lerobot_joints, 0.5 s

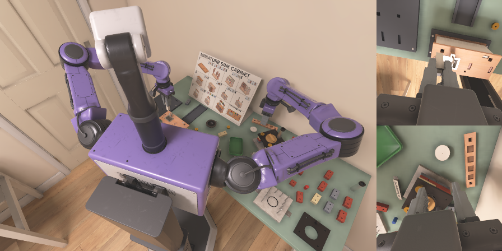R joints 117 58 52 96 -52 -88 -20, 520 -338 127, 0 -1 -100, 97 -22 0, 43. L joints 134 38 42 114 -43 -75 51, 456 177 166, 0 1 -100, -42 -91 -1, 13. Torso joints 800. Base. Camera -181 -202 865, 58 24 -78, 33 -94 -5
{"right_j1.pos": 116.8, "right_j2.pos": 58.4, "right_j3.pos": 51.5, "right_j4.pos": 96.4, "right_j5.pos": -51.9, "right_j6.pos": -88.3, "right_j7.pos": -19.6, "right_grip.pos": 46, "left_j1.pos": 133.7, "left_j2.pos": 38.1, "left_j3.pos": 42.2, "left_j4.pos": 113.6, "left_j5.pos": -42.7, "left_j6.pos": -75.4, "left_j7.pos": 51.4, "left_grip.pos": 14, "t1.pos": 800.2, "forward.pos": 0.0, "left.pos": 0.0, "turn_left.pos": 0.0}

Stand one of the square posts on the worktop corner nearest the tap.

{"right_j1.pos": 116.8, "right_j2.pos": 58.5, "right_j3.pos": 51.5, "right_j4.pos": 96.4, "right_j5.pos": -51.9, "right_j6.pos": -88.2, "right_j7.pos": -19.6, "right_grip.pos": 46, "left_j1.pos": 131.9, "left_j2.pos": 36.9, "left_j3.pos": 41.6, "left_j4.pos": 114.4, "left_j5.pos": -45.2, "left_j6.pos": -72.2, "left_j7.pos": 52.0, "left_grip.pos": 0, "t1.pos": 800.2, "forward.pos": 0.0, "left.pos": 0.0, "turn_left.pos": 0.0}
